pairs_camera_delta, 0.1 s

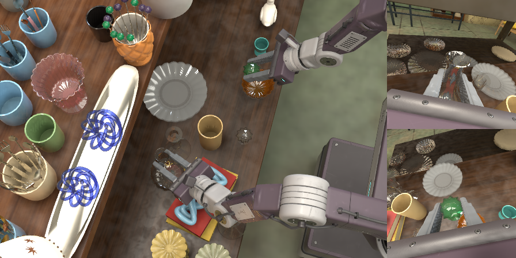R 161 -164 1383, -63 10 77, 26 -91 33, 40. L -81 85 1347, -65 -41 64, 67 -70 23, 34. Camera 1446, -4 -35 -94

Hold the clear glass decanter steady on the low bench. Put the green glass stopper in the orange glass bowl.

R: position x=+20 y=-8 z=+39 rotation rx=+0.1 ry=+1.4 rz=+3.1 grip=-40 | L: position x=+0 y=+0 z=+0 rotation rx=+0.0 ry=+0.2 rz=-0.2 grip=-10
